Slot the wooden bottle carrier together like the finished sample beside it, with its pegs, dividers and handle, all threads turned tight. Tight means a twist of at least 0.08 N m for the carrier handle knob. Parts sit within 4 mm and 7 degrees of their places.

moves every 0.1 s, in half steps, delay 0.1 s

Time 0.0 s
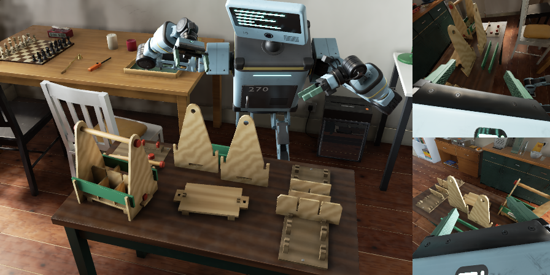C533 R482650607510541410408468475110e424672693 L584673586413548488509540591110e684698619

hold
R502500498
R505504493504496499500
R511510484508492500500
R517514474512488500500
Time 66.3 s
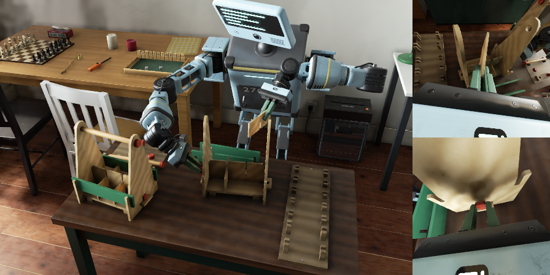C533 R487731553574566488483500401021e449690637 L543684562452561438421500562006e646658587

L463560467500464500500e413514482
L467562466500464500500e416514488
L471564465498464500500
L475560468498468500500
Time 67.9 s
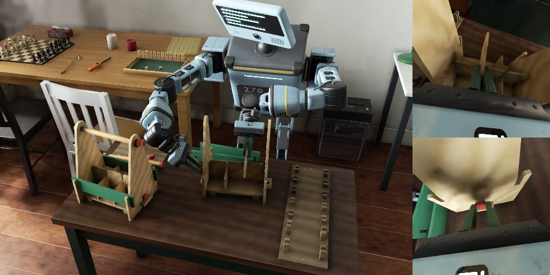C533 R487731553574566488483500401021e449690637 L530716549486560421402500518006e614672582

L502538500
L500536500
R500500500 L500538500
L500538500
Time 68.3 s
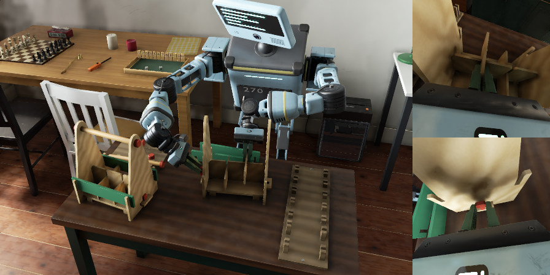C533 R487731553574566488483500401021e449690637 L530723549486560421401499517006e613675582

L502538500
L502538500
L502534498
L502532500
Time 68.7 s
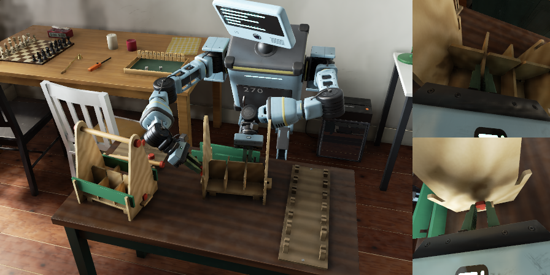C533 R487731553574566488483500401021e449690637 L530730549486560421401500517006e612679582

L502520500
hold
L502510500
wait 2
R506502499
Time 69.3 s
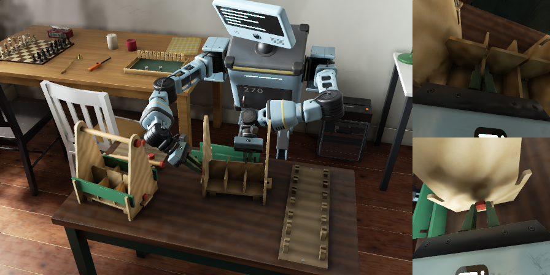C533 R487731553574566488483500401021e449690637 L530733549486560421401499517006e612681582

R510502498502500502500 L502510500502500500500
R509502496502498502500
R509502496
R510504498500500498500
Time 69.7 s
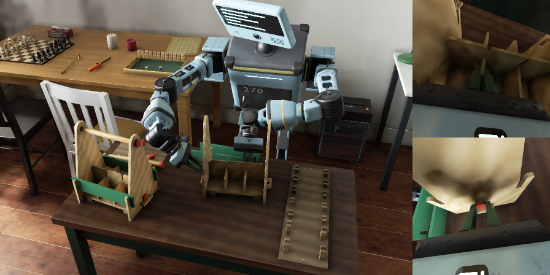C533 R489731553574567489484501401021e450690636 L530733549486560421401499517006e612681582

R508506498
R504506499
R502506500
R500506498
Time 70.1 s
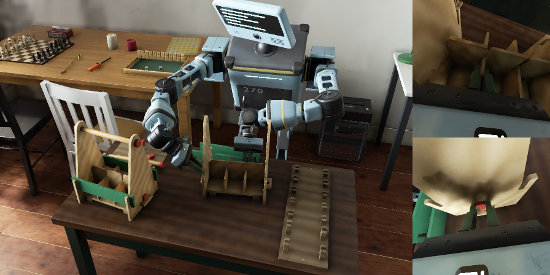C533 R490732553574566489484501401021e450691636 L530733549486560421401499517006e612681582

R500508498
R500508500
R498506500501500504500
R496506499502500508500
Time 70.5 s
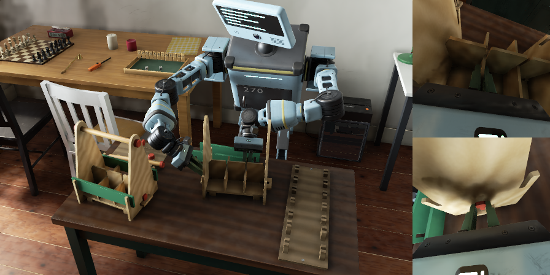C533 R490733553574566489484501401021e451691636 L530733549486560421401499517006e612681582

R496508499
R496510501
R498514500
R500516500
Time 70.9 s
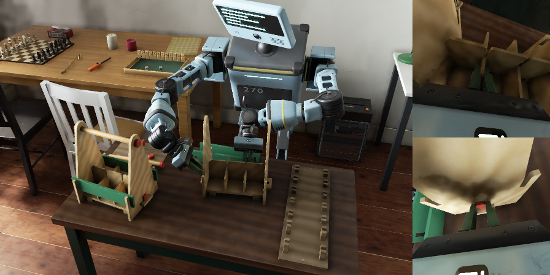C533 R490734553573568489484501401021e451691635 L530733549486560421401499517006e612681582

R500518500
R500520500500500500500
R500522500
R502526500
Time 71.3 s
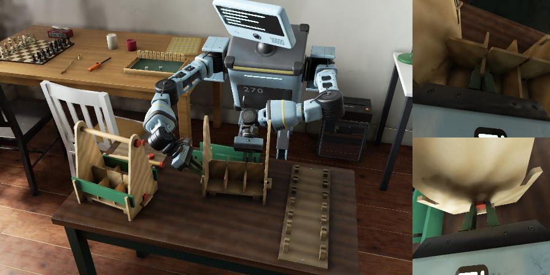C533 R490735553574567488484500401021e451692636 L530733549486560421401499517006e612681582

R502528502502500502500
R502528502
R500528502
R500528500
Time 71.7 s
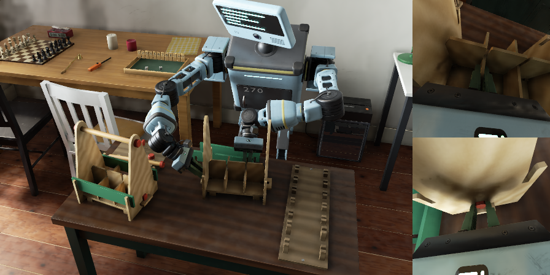C533 R490737553574566488484500401021e451693636 L530733549486560421401499517006e612681582

hold
hold
R500502498500500500500 L500502498500500500500
hold
hold
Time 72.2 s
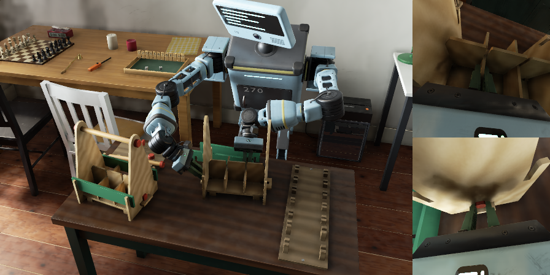C533 R490738553574566488484500401021e451694636 L530733549486560421401499517006e612681582

hold
hold
R500500500 L500500500
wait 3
R500500500500500500515 L500500498500500500524
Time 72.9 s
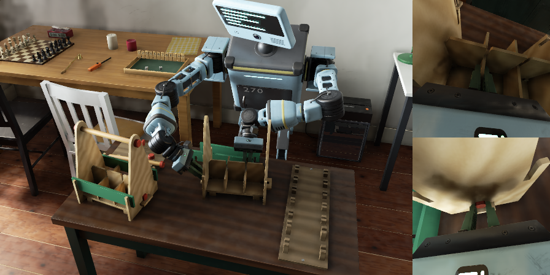C533 R490738553574566488484500401021e451694636 L530733549486560421401499517006e612681582

hold
hold
hold
R494496501500500502500 L501496506
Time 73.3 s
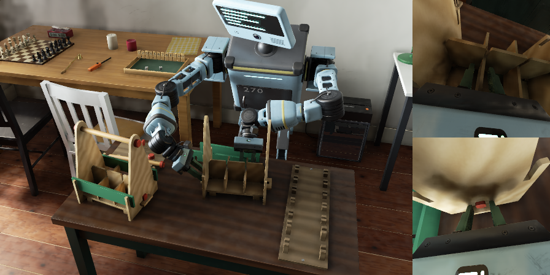C533 R490738553574566488484500401036e451694636 L530733549486560421401499517030e612681582

R480484504501500504500 L503480518
R468474512501502506500 L505458527500502500500
R455472529503504516500 L506432531500508500500
R447480543505506527500 L504422532500514500500
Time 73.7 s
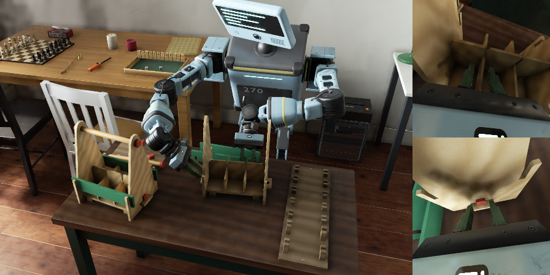C533 R487735554572568488483501401036e449692637 L531728552485560421402499518030e613679582

R449490551504508532500 L494434530500524500500e527454503
R452500554507506533500 L483454528500530498500e523464502
R447502561507504533500 L473472528500532498500
R442504568509504533500 L467490529500532500500
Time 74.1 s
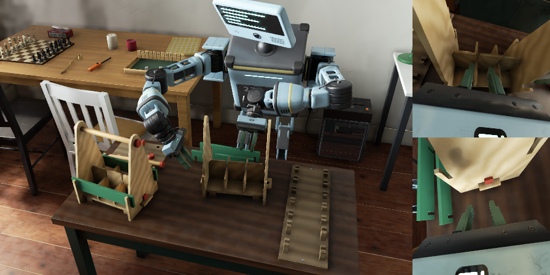C533 R476732565554583488478500402036e438683648 L530714559473560425406500534030e619670582

R435498576509502533500 L462498526500528500500
R435500582509502533500e465468562 L465508521500522500500
R435498582509502533500e469470561 L480506512500512500500
R436498580509502533500e475480560
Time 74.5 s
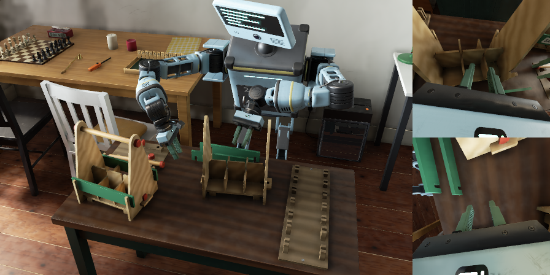C533 R462733582531595492475500403036e430676661 L522713565458560432415500553030e620670582

R443498570508502529500e480484553 L500500500
R458498555507502523500e487488537
R477498529504502511500e493500518
Re498504502
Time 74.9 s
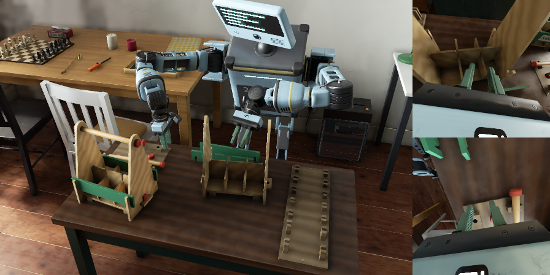C533 R450733598509600497473500404036e425673673 L521713566457560433416500554030e619670582

hold
hold
hold
hold
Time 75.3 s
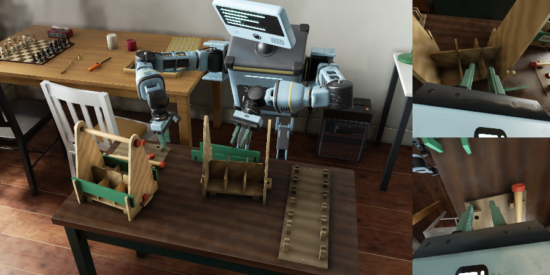C533 R450733598508600498473500404036e425673674 L521713566457560433416500554030e619670582

B499500495
B498499484
B496499470
B494499456
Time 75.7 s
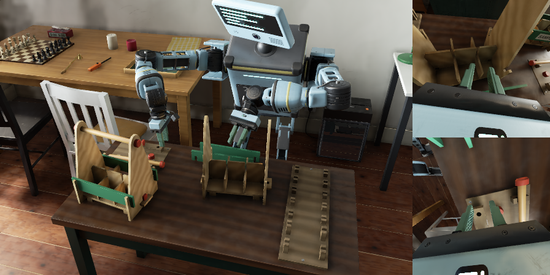C533 R446733603508600498469500405036e425673677 L517713568455560434418500557030e617670581

B492498445
B490497437
B490497431
B490498428
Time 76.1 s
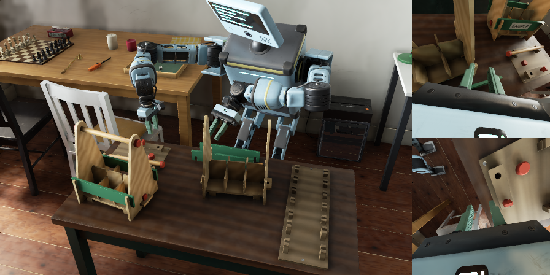C533 R431733630508600496453500412036e423673704 L495713583444560443429500570030e597670579

B490498429
B490498434
B491498440
B493498449
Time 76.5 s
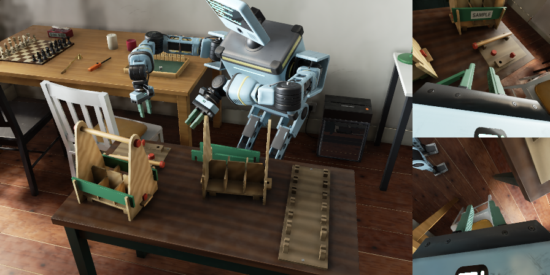C533 R420733666507600494436500424036e427673740 L472713606433560456445500584030e571670581

B495499460
B496499474
B498500489
hold
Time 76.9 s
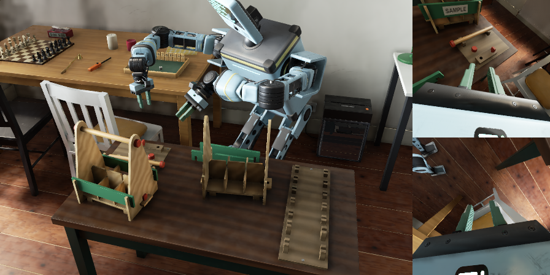C533 R417733684506600494428500431036e434673761 L463713620429560464455500589030e556670584

hold
hold
hold
L476508492500504500510
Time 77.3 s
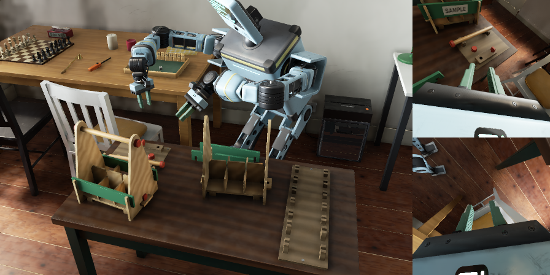C533 R417733684506600494428500431036e434673761 L463713619429560464455500589030e556670584

L451516479500510500500
L435514468500520500500
L427508461500528500500e502510498
L429506461500534500500e498504500
